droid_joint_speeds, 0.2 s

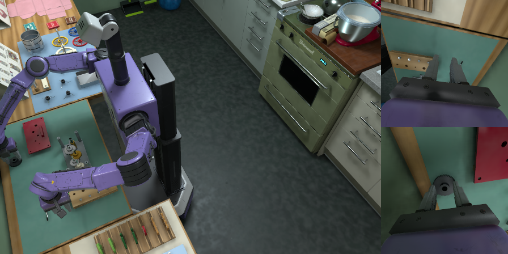R joints 104 8 48 59 -32 -79 -30, 618 -92 26, 0 0 -100, -100 0 0, 42. L joints 160 53 15 116 -38 -81 -35, 442 330 140, 0 0 -100, 100 0 0, 30. Torso joints 737. Base. Camera 229 988 1309, -28 -54 -79, -90 44 1

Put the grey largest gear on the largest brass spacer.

[-0.01, 0.01, -0.01, 0.01, -0.01, 0.02, -0.01, 0.55, 0.00, 0.00, 0.00, 0.00, 0.00, 0.00, 0.00, 0.68, 0.000, 0.000, 0.000, 0.00]
